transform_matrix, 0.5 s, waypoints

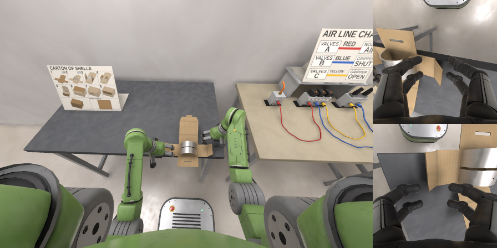R 458 -122 29, 0 31 -95, 0 95 31, 49, tips 19 -32 131, 18 32 130, -18 32 130, -18 -32 130. L 378 126 41, 21 -30 -93, 0 95 -31, 51, tips 18 34 147, 18 -34 146, -18 -33 147, -18 33 146. Base. Head 2 54. Camera 105 3 699, 59 2 -81, 4 -100 0
right matrix: -1.000 0.002 0.001 0.458 0.003 0.952 0.307 -0.122 -0.001 0.307 -0.952 0.029; gripper: 0.049; thumb: 0.019 -0.032 0.131; index: 0.018 0.032 0.130; middle: -0.018 0.032 0.130; ring: -0.018 -0.032 0.130
left matrix: -0.979 0.002 0.206 0.378 -0.061 0.952 -0.300 0.126 -0.196 -0.307 -0.931 0.041; gripper: 0.051; thumb: 0.018 0.034 0.147; index: 0.018 -0.034 0.146; middle: -0.018 -0.033 0.147; ring: -0.018 0.033 0.146
base: 0.000 0.000 0.000
head: 0.037 0.944

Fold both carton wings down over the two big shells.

right matrix: -1.000 0.005 0.008 0.457 0.008 0.951 0.309 -0.111 -0.006 0.309 -0.951 0.020; gripper: 0.048; index: 0.018 0.032 0.131
left matrix: -0.979 0.002 0.206 0.373 -0.061 0.952 -0.300 0.117 -0.196 -0.306 -0.931 0.032; gripper: 0.052
